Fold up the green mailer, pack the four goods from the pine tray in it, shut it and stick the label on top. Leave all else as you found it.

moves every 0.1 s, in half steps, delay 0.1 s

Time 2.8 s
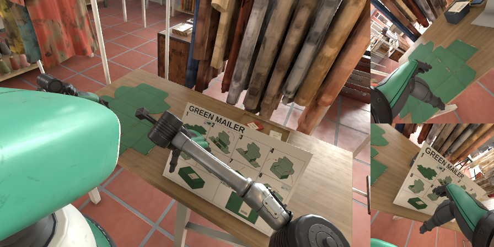C542 R508626356500600500566500575096t515488623i521606624m504606625r487607622l472604602e556593282 L419646417500600499434500425096t515512623i521394624m504394625r487393622l472396602e366639337

hold
R500494500e500486498 L500494500
R500480498e501456494 L500480500e502486500
R500462498e498430488 L500464498e502470500
R500452498502500500500e495422487 L498452498502500500500e500460500
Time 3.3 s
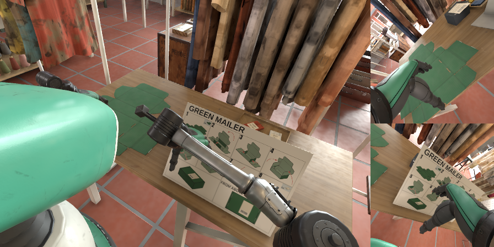C542 R508624356500600500566500575096t515488623i521606624m504606625r487607622l472604602e556589281 L419644417500600499434500425096t515512623i521394624m504394625r487393622l472396602e366638338

R500444498e493422487 L498444498e499456504
R500452498e494434489 L500452498e499458504
R500460500e492444491 L502462500e500460500
R500462502e492446491 L500462502e500460500
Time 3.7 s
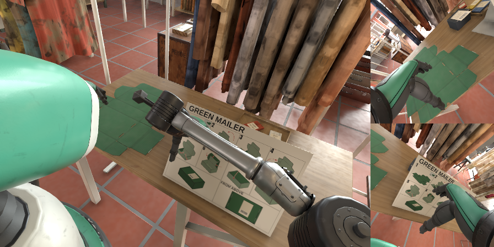C542 R507613356500600501566499575096t515488623i521606624m504606625r487607622l472604602e555573279 L419633416501600500434501425096t515512623i521394624m504394625r487393622l472396602e366629338

R500464502e492446491 L500462500e500460498
R500464500e494446491 L500462500e500460498
R500462498e494446491 L500464500e500460498
R502468500e494450493 L500468500e500460498
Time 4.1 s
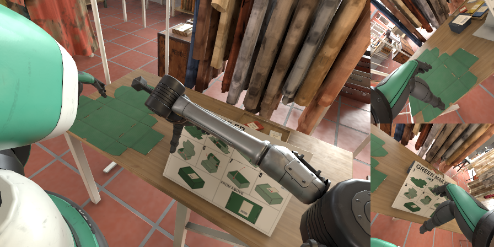C542 R508604356500600501566499575096t515488623i521606624m504606625r487607622l472604602e553561277 L419623417501600500434501425096t515512623i521394624m504394625r487393622l472396602e366620338

R502480502e495458495 L500480500498500500500e501468494
R502494500498500500500e497474496
R500500500e498492500
hold
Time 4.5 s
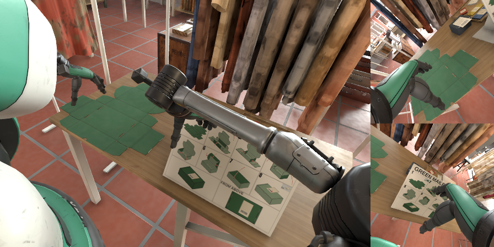C542 R508601356500600500566500575096t515488623i521606624m504606625r487607622l472604602e552552276 L419620417500600499434500425096t515512623i521394624m504394625r487393622l472396602e366613337

hold
hold
hold
R496500499501502506500
R487504497501504516500
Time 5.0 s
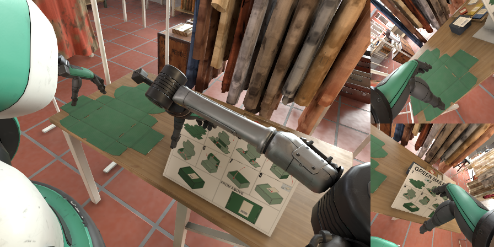C542 R508601356500600500566500575096t515488623i521606624m504606625r487607622l472604602e552552276 L419620417500600499434500425096t515512623i521394624m504394625r487393622l472396602e366613337

R476510495501506526500e508512490
R464512495502510540500e511516485
R452508494503516555500e514526481
R443500491502522567500e517528474
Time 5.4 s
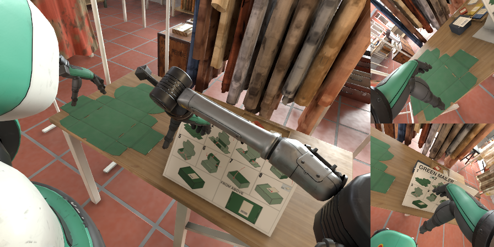C542 R502603355480598501568513572096t515488623i521606624m504606625r487607622l472604602e554555274 L419620417500600499434500425096t515512623i521394624m504394625r487393622l472396602e366614337

R436492489500528578500e520532467
R434476489496534589500e519540463
R437456492492542602500e518544458
R449434498488550611500e518546449
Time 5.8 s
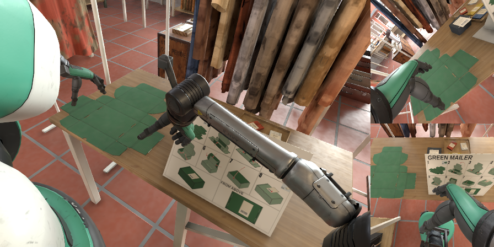C542 R486600353431572510563553557096t515488623i521606624m504606625r487607622l472604602e557562268 L419620417500600499434500425096t515512623i521394624m504394625r487393622l472396602e366614338

R468416503479554619500e517550443
R495400507473558628500e514548438
R531390514466562634500e513546432
R571392518459562639500e508546429
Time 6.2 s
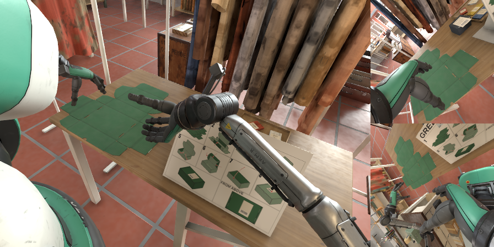C542 R478580355408499540511595528096t515488623i521606624m504606625r487607622l472604602e561572256 L419620417501600499434500425096t515512623i521394624m504394625r487393622l472396602e366613337

R610404518456562644500e503544424
R642422514455560648500e500536418
R666452505453558650500e496532419
R685486495456556652500e492528420
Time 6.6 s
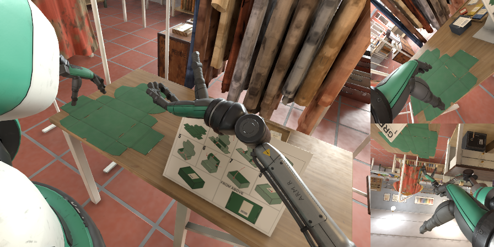C542 R502557361471451582425565512096t515488623i521606624m504606625r487607622l472604602e562579240 L419620417501600499434500425096t515512623i521394624m504394625r487393622l472396602e366613337

R690516481463556648500
R693542464470558641500
R685564446474560632500
R669582429478564623500
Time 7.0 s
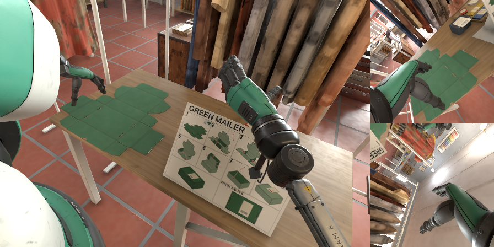C542 R546560358546493588414472543096t515488623i521606624m504606625r487607622l472604602e561583223 L419620417501600499434500425096t515512623i521394624m504394625r487393622l472396602e366614338

R644592415480566612500
R615598405482564602500
R588598400484562591500e484482450 L500500500
R563592401484560581500e485482458
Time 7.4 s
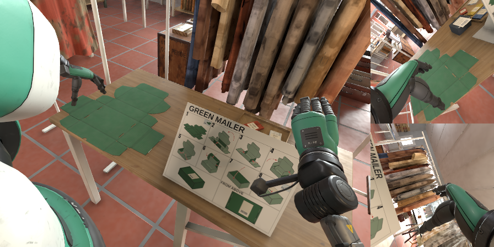C542 R576579343561549562477436573096t515488623i521606624m504606625r487607622l472604602e557580209 L419620417501600499434500425096t515512623i521394624m504394625r487393622l472396602e366614338

R543582403484556571500e489478466
R526570409486552560500e490478469
R512558420486546550500e491482477
R504544432488538539500e492484483
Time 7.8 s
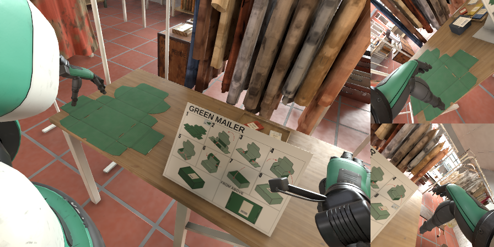C542 R588602318537588529550455574096t515488623i521606624m504606625r487607622l472604602e554576200 L419620417500600499434500425096t515512623i521394624m504394625r487393622l472396602e366614337

R499534443488530531500
R495524458490524522500
R496512472493516514500
R499506486
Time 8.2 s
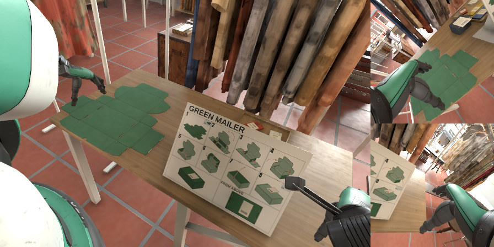C542 R588610306520597516573474563096t515488623i521606624m504606625r487607622l472604602e553572197 L419620417500600499434500425096t515512623i521394624m504394625r487393622l472396602e366613337

R501502496498502502500
hold
hold
L524506495490494492500t500498501i500502501m500502500r500502500l500501501
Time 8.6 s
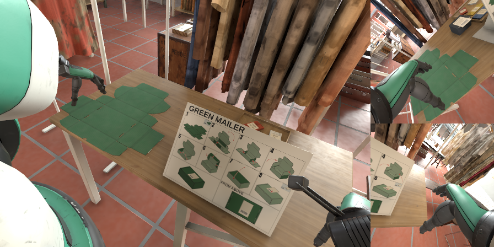C542 R588611303516598513578479559096t515488623i521606624m504606625r487607622l472604602e553571197 L419620417500600499434500425096t515512623i521394624m504394625r487393622l472396602e366613337

L545514491478488482500t500493501i500507501m500508500r500508500l500505503
L553518491473486479500t500489501i500511501m500512500r500512500l500508504
L553516491473486477500t500488500i500513500m500512500r500512500l501508504
L553516489473486477500t500488500i500511500m500512500r500512500l501508504
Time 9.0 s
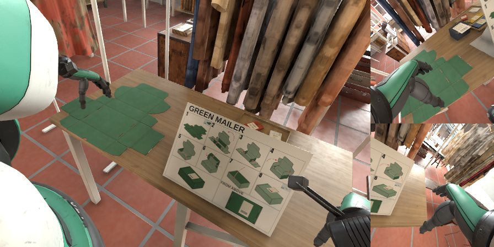C542 R588611303516598513578479559096t515488623i521606624m504606625r487607622l472604602e553571197 L425622415509599489438497422092t515507624i521400626m504399625r488399622l472399604e370615340

L553516489473488479500t500488500i500511500m500512500r500512500l500508503
L553518489473488479500t500486500i500512500m500512500r500512500l500509502
L551518490475486479500t500487500i500511500m500512500r500512500l500512501
L553518489475486479500t500489500i500511500m500512500r500511500l500512500
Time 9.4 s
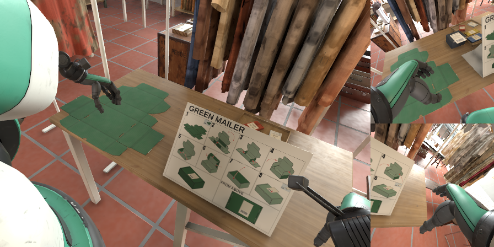C542 R588611303516598513578479560096t515488623i521606624m504606625r487607622l472604602e553571197 L440626412529590469446489417057t515489624i521418626m504417625r488417622l472412609e377618341

L553518489473486477500t500497500i500505500m500505500r500505500l500510500
L553520489473486477500t500498500i500504500m500504500r500504500l500504500
L553520489475486479500t500498500l500503500
L552520487475486479500t500494499i500504499m500503499
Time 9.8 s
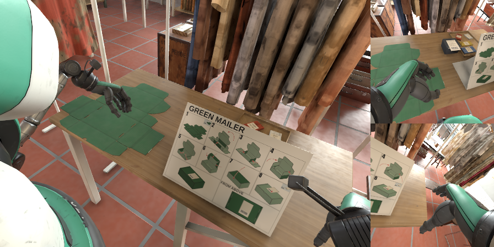C542 R588611303516598513578479560096t515488623i521606624m504606625r487607622l472604602e553571197 L452630409548576456452481414039t515481624i521427626m504427625r488426622l472425609e385623340

L552518487473486479500t500499500i500501500m500501500
L552520487473486479500t500499500
L552520487473486479500t500501500
L552520487475486479500
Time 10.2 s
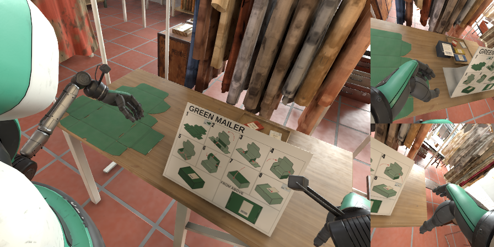C542 R588611303516598513578479560096t515488623i521606624m504606625r487607622l472604602e553571197 L464634406564557449457471414033t515477624i521429625m504429625r488428622l472426609e393627336

L552520487475486479500
L554520487473486479500
L554520487473486479500e530512477
L554520485475486479500e509508482
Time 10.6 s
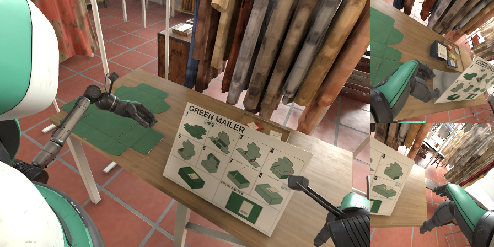C542 R588611303516598513578479560096t515488623i521606624m504606625r487607622l472604602e553571197 L477637403577535447460460417034t515478624i521429626m504429625r488428622l472426609e401630331

L552520485476488481500e495504487
L546516484480490484500e492502491
L540510484485492489500e494502493
L533506483493494493500e500502492
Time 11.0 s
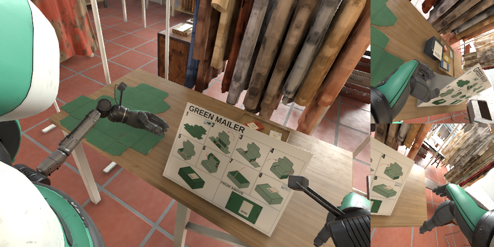C542 R588611303516598513578479560096t515488623i521606624m504606625r487607622l472604602e553572197 L488640401585516449461453421034t515478624i521429626m504429625r488428622l472426609e402631329

L527502484
L516500491500500500500
hold
hold
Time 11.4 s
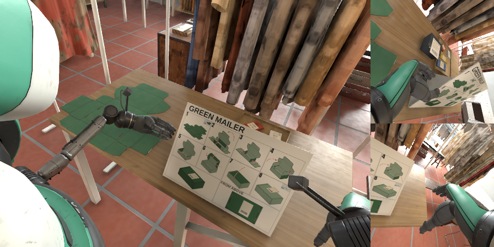C542 R588611303516598513578479560096t515488623i521606624m504606625r487607622l472604602e553571197 L495641398587509451461450422034t515478624i521429626m504429625r488428622l472426609e403632327

hold
hold
L520498486e494500501
L539498474e492500502
L545500468e502500498
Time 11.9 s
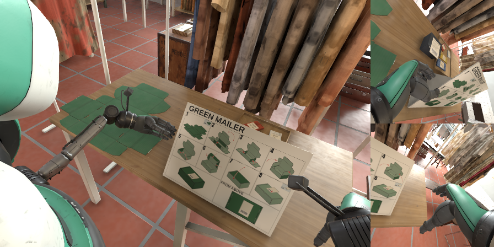C542 R588611303516598513578479560096t515488623i521606624m504606625r487607622l472604602e553572197 L496641397587510451461450422034t515478624i521429626m504429625r488428622l472426609e402632328

L541500471
L527500482
hold
hold
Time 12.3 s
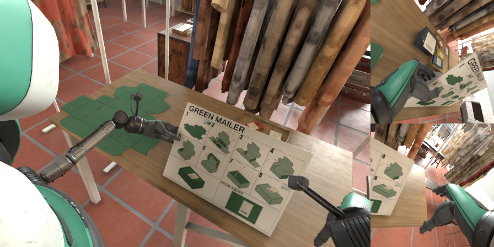C542 R588611303516598513578479560096t515488623i521606624m504606625r487607622l472604602e553571197 L505641391587510451461450422034t515478624i521429626m504429625r488428622l472426609e404632327

Lt500498501i500503500m500503500r500503500l500503500
Lt500496501i500505500m500505500r500505500l500505500
Lt500496500i500506500m500505500r500505500l500505500
Lt500494500i500506500m500505500r500505500l500505500
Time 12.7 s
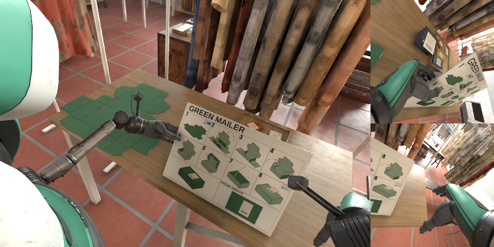C542 R588611304516598513578479560096t515488623i521606624m504606625r487607622l472604602e553571197 L505641391587510451461450422031t515477624i521431626m504431625r488430622l472428609e404632327

Lt500494500i500506500m500505500r500505500l500505500
Li500506500m500505500r500505500l500505500
Lt500495500i500506500m500505500r500505500l500506500
Lt500495500i500506500m500505500r500505500l500506500
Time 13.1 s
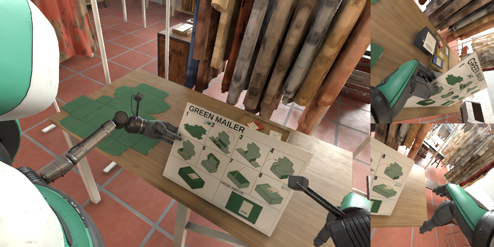C542 R588611303516598513578479560096t515488623i521606624m504606625r487607622l472604602e553571197 L505641391587510451461450422016t515470625i521439626m504438625r488437622l472435609e404632327

Lt500494500i500506500m500505500r500505500l501506500
Lt500499500i500506500m500505500r500505500l501506500
Li500505500m500505500r500505500l500506500
Lt499498499i500503499r500506500
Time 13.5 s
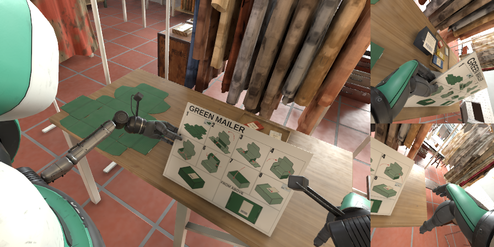C542 R588611303516598513578479560096t515488623i521606624m504606625r487607622l472604602e553571197 L505641391587510451461450422006t516466625i521446626m504444626r488444622l473443609e404632327

Lt500492498i500503498m500500499r500507500l500505500
Lt500487497i500504498m500500499
Lt501483494i499505497m500501498
Lt501483494i499505497r501503499
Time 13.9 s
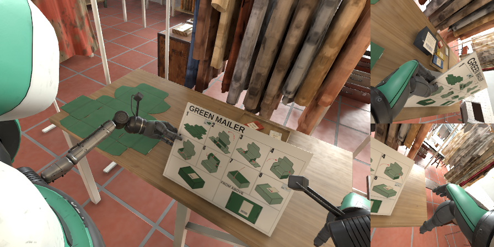C542 R588611303516598513578479560096t515488623i521606624m504606625r487607622l472604602e553571197 L505641391587510451461450422001t515465625i521451625m504447625r487450622l472449610e404632327

hold
Li500505497
Lr500503498
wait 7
L504500497
L518500488e497500505
L536500476e495498507
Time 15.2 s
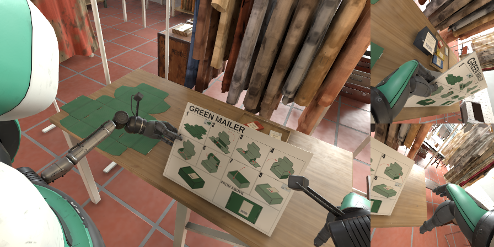C542 R588611303516598513578479560096t515488623i521606624m504606625r487607622l472604602e553571197 L505641391587510451461450422000t515464625i521451625m504448623r487451622l472450610e404632327

L545500470e503500504
L547500468e507500505
R500500500 L547500470e506498507
L545500470e511498504
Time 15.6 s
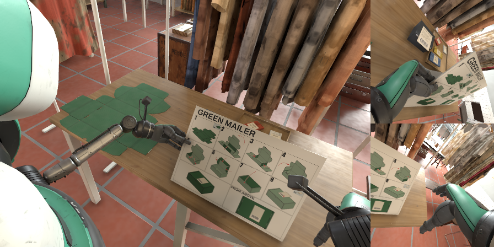C542 R588611303516598513578479560096t515488623i521606624m504606625r487607622l472604602e553572197 L514641385587510451461450422000t515464625i521451625m504448623r487451622l472450610e404632328

L543500471e518502496
L543500471e516500501
L545500470e512498510
L545502470e516498507
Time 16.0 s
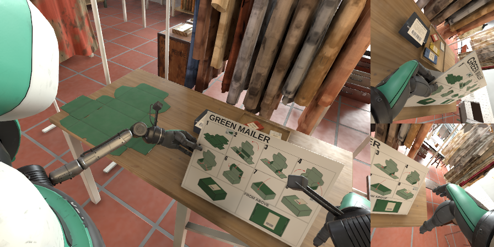C542 R588611304516598513578479560096t515488623i521606624m504606625r487607622l472604602e553572197 L523641379587509451461450422000t515464625i521451625m504448623r487451622l472450610e407632329

L545502470e519498504
L541500471e516496509
L525502483e508498509
hold
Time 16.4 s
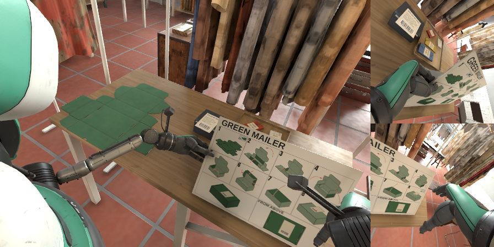C542 R588611304516598513578479560096t515488623i521606624m504606625r487607622l472604602e553571197 L533641373587509451461450422000t515464625i521451625m504448623r487451622l472450610e411631331

hold
L500500500
L504500497
L518500490500504500500e507494515
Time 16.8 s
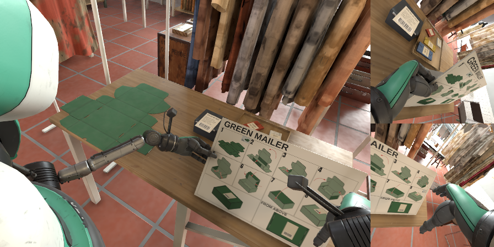C542 R588611304516598513578479560096t515488623i521606624m504606625r487607622l472604602e553572197 L534641372587509451461450422000t515464625i521451625m504448623r487451622l472450610e411631331

L535502481500508500500e514490528
L542502477500508500500e525490521
L542502475500508502500e533494510
L545502472e533492510
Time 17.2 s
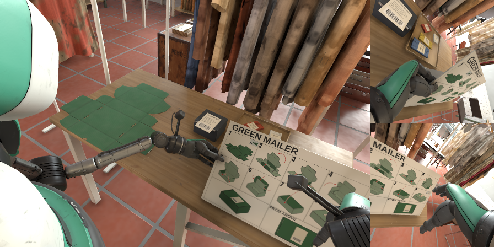C542 R588611304516598513578479560096t515488623i521606624m504606625r487607622l472604602e553572197 L541641368584509446457450424000t516464625i521451625m504448623r487451622l472450610e414630335

L547502470i500504498e529490512
L547502472e529490514
L549502470500500500500e531490512
L549502470e535488511
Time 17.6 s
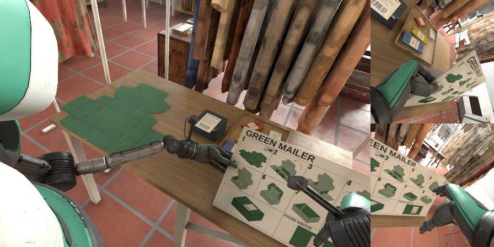C542 R588611303516598513578479560096t515488623i521606624m504606625r487607622l472604602e553572197 L550641363583510445456450425000t516464625i521451625m504448623r487451622l472450610e421627338

L549502470e537486509
L549502472e538486506
L547502472e540486504
L547502470e542488494
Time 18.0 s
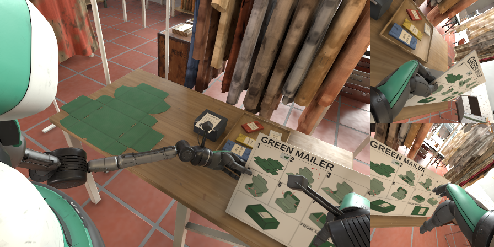C542 R588611304516598513578479560096t515488623i521606624m504606625r487607622l472604602e553572197 L561641356583509445456450425000t516464625i521451625m504448623r487451622l472450610e428625340

L549502470e546490484
L549502470
L545502472t500488496i499503498
L529502482t500496499i500501500r500501500
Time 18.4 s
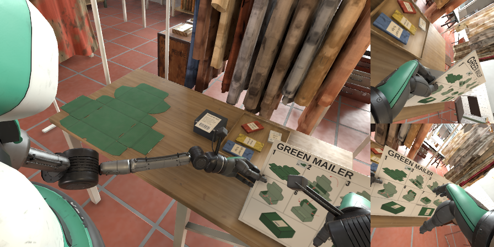C542 R588611304516598513578479560096t515488623i521606624m504606625r487607622l472604602e553572197 L572641349583509445456450425000t516464625i521451625m504448623r487451622l472450610e438622338

L511502494t500501500i500499500m500499500r500499500l500499500
Lt500501500i500498501m500498500r500498500l500498500
Lt500501500i500498501m500497500r500497500l500497500
Lt500501499i500496501m500497500r500497500l500497500
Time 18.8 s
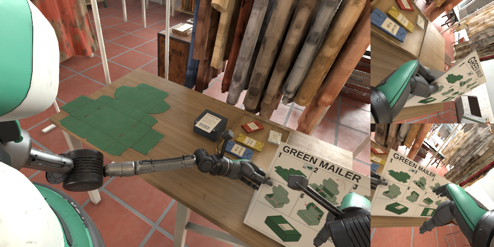C542 R588611304516598513578479560096t515488623i521606624m504606625r487607622l472604602e553572197 L575641348583510445456450425003t516467625i521451625m504447623r487450622l472449610e442621336

Lt500504500i500492501m500494501r500493500l499493500
Lt499510499i500484500m500488501r500488500l500483500
Li500485501r501490500l500485500
Lt499504500i500490500m500493501r500491500
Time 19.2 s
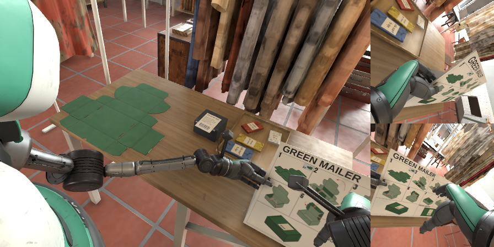C542 R588611303516598513578479560096t515488623i521606624m504606625r487607622l472604602e553572197 L575641348583510445456450425021t516474624i521439626m504437624r487440622l472436610e442621336

Lt500499500i500496499r500494500
L500498500t500497500i500499499
hold
hold
hold
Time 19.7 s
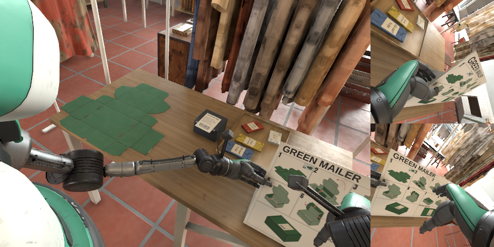C542 R588611304516598513578479560096t515488623i521606624m504606625r487607622l472604602e553572197 L575641348583510445456450425026t515474624i521433625m504433625r487432622l472430610e442621336

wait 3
L496500503
L477500515
L457500527
L447500531
L449498529
